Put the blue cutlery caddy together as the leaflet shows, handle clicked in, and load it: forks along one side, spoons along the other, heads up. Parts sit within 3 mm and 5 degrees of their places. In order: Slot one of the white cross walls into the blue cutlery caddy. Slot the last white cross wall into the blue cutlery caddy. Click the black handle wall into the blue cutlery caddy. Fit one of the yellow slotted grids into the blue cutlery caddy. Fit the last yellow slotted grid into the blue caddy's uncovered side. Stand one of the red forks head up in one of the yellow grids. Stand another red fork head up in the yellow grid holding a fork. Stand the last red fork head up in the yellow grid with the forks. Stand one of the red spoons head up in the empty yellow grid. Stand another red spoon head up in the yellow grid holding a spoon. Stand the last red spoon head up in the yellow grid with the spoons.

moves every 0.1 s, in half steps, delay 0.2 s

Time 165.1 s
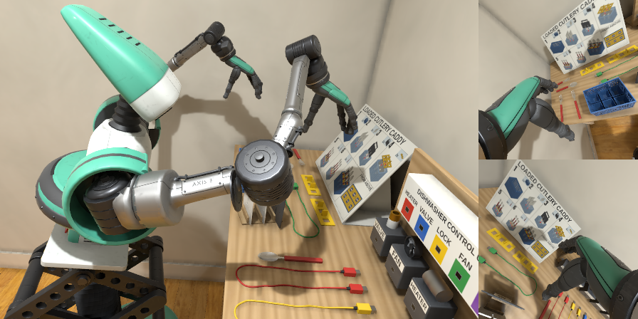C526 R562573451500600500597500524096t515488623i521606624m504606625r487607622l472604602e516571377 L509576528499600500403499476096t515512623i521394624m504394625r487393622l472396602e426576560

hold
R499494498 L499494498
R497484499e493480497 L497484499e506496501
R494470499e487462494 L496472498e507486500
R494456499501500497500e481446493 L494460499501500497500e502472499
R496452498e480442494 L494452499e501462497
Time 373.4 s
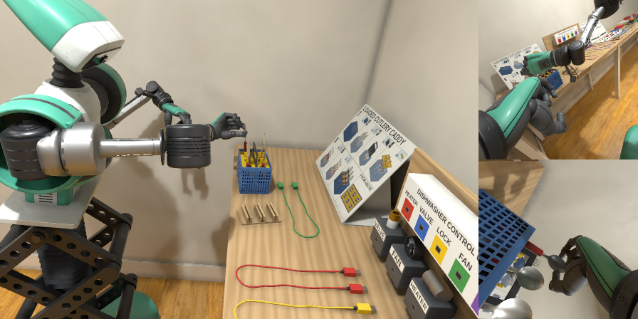C526 R515603514600492505495497600016t516524607i517568608m506544566r490542559l478541554e478574409 L453618525515587454418537543020t516477607i517429608m506457574r490459566l479460559e361630537

R500524500e498526501
R500510500
hold
hold
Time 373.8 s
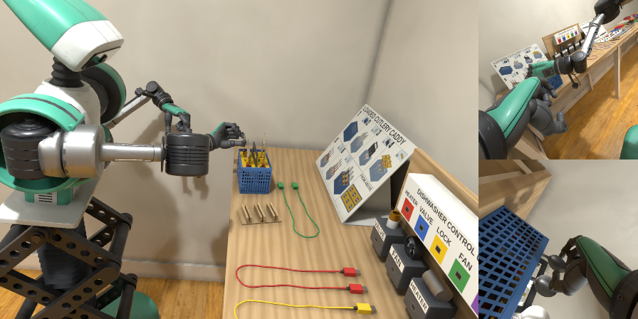C526 R515610514600492505495497600016t516524607i517568608m506544566r490542559l478541554e477580410 L453618525515587454418537543020t516477607i517429608m506457574r490459566l479460559e361630537

R500498500
Ri500497499
Rt500501500i500499500
Rt500499500i500501500
Rt500498500i500501500
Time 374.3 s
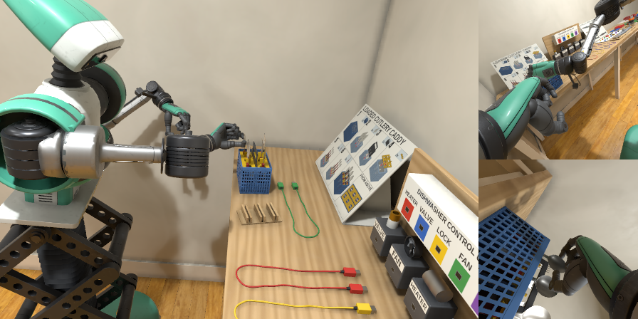C526 R515610514600492505495497600016t516524607i517568608m506544566r490542559l478541554e477581410 L453618525515587454418537543020t516477607i517429608m506457574r490459566l479460559e361630537

Rt500498500i500502500
Rt500497500i500502500
Rt499495500i499505500m500500501r500500501l500500501
Rm500499504r500500502l500500502
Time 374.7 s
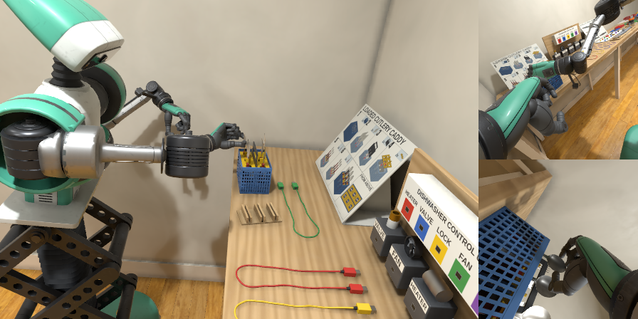C526 R515610514600492505495497600020t516522607i517570608m506544566r490542559l478541554e477580410 L453618525515587454418537543020t516477607i517429608m506457574r490459566l479460559e361630537

Rt500498500m500500506l500500503
Rt500500499m500500506r500500502l500500502
Rr500500502l500500502
R494500499
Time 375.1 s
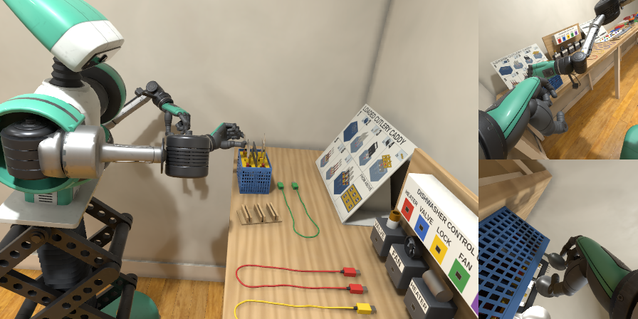C526 R515610514600492505495497600026t516518607i516575608m506544571r490542561l478541556e477580410 L453618525515587454418537543020t516477607i517429608m506457574r490459566l479460559e361630537

R487500499m500500501r500500502
R480496499
R475488498l501499501
R472472497r500499501
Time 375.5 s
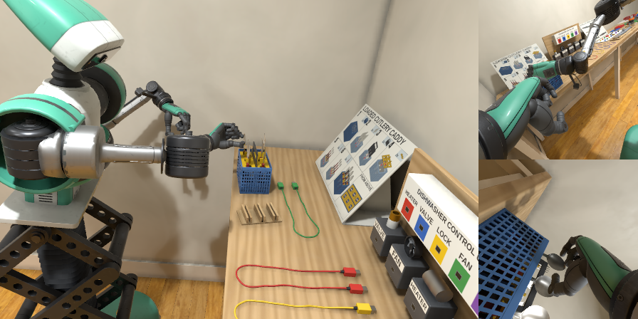C526 R514610514600492505495497600026t516518606i516575608m506544574r490542564l478541558e477581410 L453618525515587454418537543020t516477607i517429608m506457574r490459566l479460559e361630537

R471456495501504502500
R465440487503510508500l500499501e502472496
R458432475505514516500r500499501e502470496
R451428458508520523500e504474488
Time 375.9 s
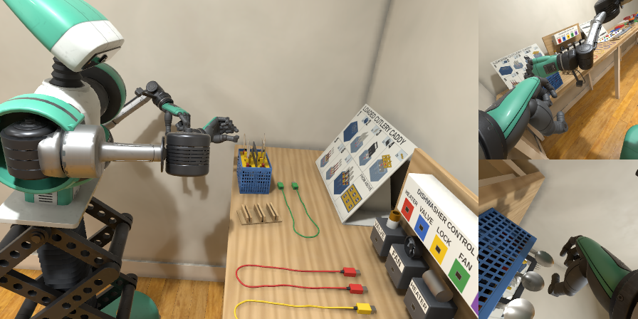C526 R508604513600493504496496600026t516518606i516575608m506544574r490541565l479540559e478579409 L453618525515587454418537543020t516477607i517429608m506457574r490459566l479460559e361630537

R448430443512522530500e504484483
R456430429517524537500e506488472
R463432417519524540500
R472438406521522543500
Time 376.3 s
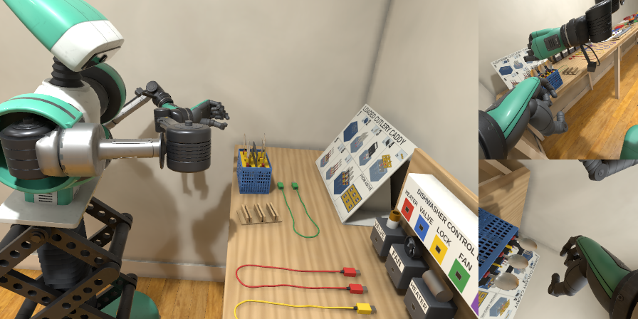C526 R498590503599511491510490599026t516518606i516575608m506544574r490540566l478539559e478574407 L453618525515587454418537543020t516477607i517429608m506457574r490459566l479460559e361630537

R479440399523520547500
R488446393527518549500
R492452393527516549500e499518425
R499460393528514546500e494522418
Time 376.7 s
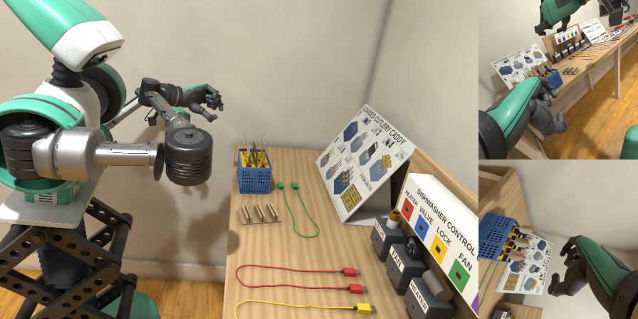C526 R492579484588543482528481594026t516518606i516575608m506544574r490540566l478539559e480574397 L453618525515587454418537543020t516477607i517429608m506457574r490459566l479460559e361630537

R502464394529512545500
R506470391529510545500
R509472389531508547500
R513480384533508548500
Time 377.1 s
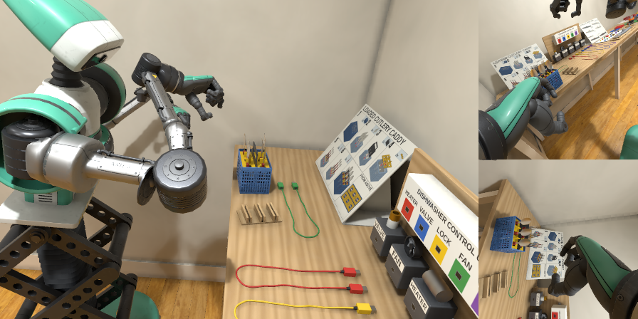C526 R491572462569572488542474587026t516518606i516575608m506544574r490540566l478539559e479579380 L453618525515587454418537543020t516477607i517429608m506457574r490459566l479460559e361630537

R515486380536506548500
R517492376539502549500
R517498376542500549500
R519508383544498545500
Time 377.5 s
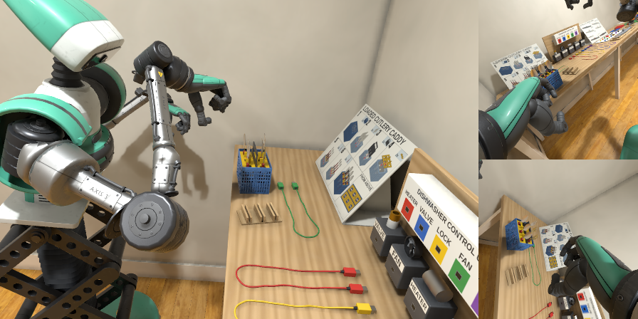C526 R492569440542591505554470579026t516518606i516575608m506544574r490540566l478539559e471589360 L453618525515587454418537543020t516477607i517429608m506457574r490459566l479460559e361630537

R517516391543498541500e416576447
R514524405539496534500e426574474
R513526420533496529500e442568495
R511522443525496520500e459548503
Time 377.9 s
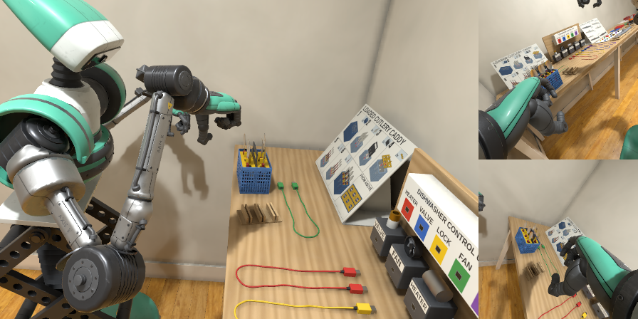C526 R493571418513593534562465570026t516518606i516575608m506544574r490540566l478539559e454604345 L453618525515587454418537543020t516477607i517429608m506457574r490459566l479460559e361630537

R508518464516498513500
R504510483510498508500
hold
hold
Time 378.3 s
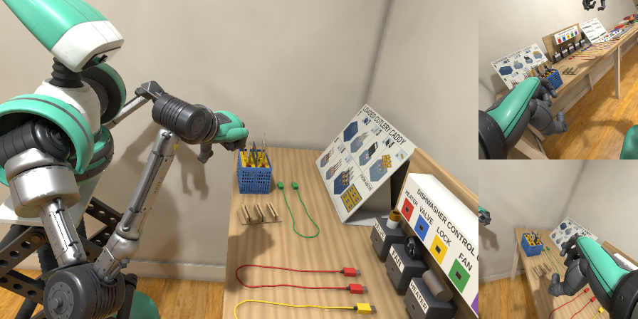C526 R494575408501587549565462566026t516518606i516575608m506544574r490540566l478539559e445614344 L453618525515587454418537543020t516477607i517429608m506457574r490459566l479460559e361630537

hold
hold
hold
hold
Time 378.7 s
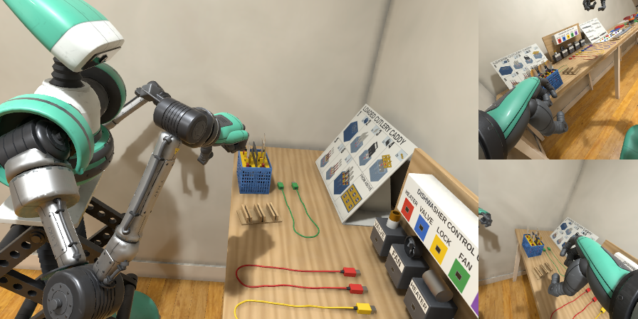C526 R494575408500587550565462566026t516518606i516575608m506544574r490540566l478539559e444615345 L453618525515587454418537543020t516477607i517429608m506457574r490459566l479460559e361630537

hold
hold
hold
hold
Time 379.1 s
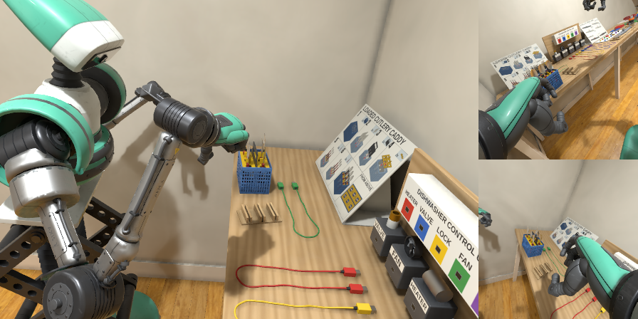C526 R494575408500587550565462566026t516518606i516575608m506544574r490540566l478539559e444615345 L453618525515587454418537543020t516477607i517429608m506457574r490459566l479460559e361630537

done
